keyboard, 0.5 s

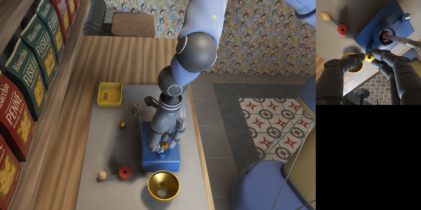R 67 682 486, 0 100 0, 69 0 72, 15, tips 0 -20 175, 15 18 177, -15 18 177. Camera 843, 5 72 69, 100 -7 0

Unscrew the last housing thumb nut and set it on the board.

> d82 f34 w3 q10 x15 thumb 0 -5 2 index 0 4 2 middle 0 2 1
